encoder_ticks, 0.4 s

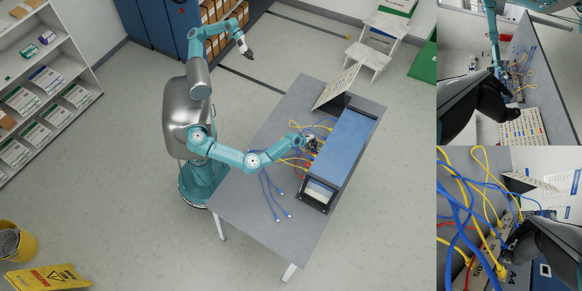R joints 81 28 -80 65 49 -40 -15, 726 -194 934, 49 -36 -79, 61 79 1, 2, tips 15 35 123, 16 59 124, 7 45 62. L joints 95 94 -55 118 124 -68 -74, 412 348 1192, 64 1 -76, -1 100 0, 15, tips 15 -26 124, 15 -68 125, 6 -44 74. Torso joints 298. Base. Camera 260 -1094 2526, -5 52 -85, 100 -4 -9
2974,2366,1138,2792,2601,1588,1876,2,15,35,123,16,59,124,7,45,62,3124,3115,1425,3392,3458,1270,1207,15,15,-26,124,15,-68,125,6,-44,74,298,0,0,2048

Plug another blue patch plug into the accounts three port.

2973,2358,1141,2763,2606,1599,1869,0,18,59,114,20,35,114,6,44,63,3124,3115,1425,3392,3458,1270,1207,15,15,-26,124,15,-68,125,6,-44,74,298,0,0,2048
